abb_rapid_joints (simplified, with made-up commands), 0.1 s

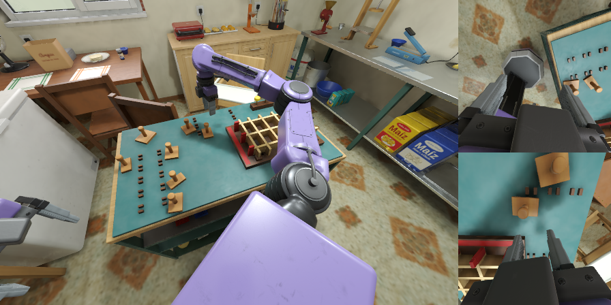R joints 103 69 85 80 -44 -122 -16, 527 -473 136, -1 0 -100, 94 -35 -1, 42. L joints 159 33 52 116 -9 -95 116, 370 110 251, 0 0 -100, 48 -88 0, 94. Torso joints 672. Base. Head -52 52. Camera 96 -60 561, 38 -49 -78, -79 -61 0
T_ROB_R: MoveAbsJ [103.4,69.1,85.0,80.1,-44.2,-122.3,-16.5], v10, fine, tool0;
T_ROB_R: g_MoveTo 42.4;
T_ROB_L: MoveAbsJ [158.8,33.0,52.2,116.5,-9.0,-94.7,115.6], v10, fine, tool0;
T_ROB_L: g_MoveTo 94.0;
Set_torso [671.7];
Set_base [0.0,0.0,0.0];
Set_head [-52.4,51.6];

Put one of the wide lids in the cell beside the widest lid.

T_ROB_R: MoveAbsJ [100.0,55.7,86.4,68.5,-46.4,-119.1,-19.0], v600, fine, tool0;
T_ROB_L: MoveAbsJ [158.7,33.0,52.2,116.4,-9.0,-94.8,115.6], v10, fine, tool0;
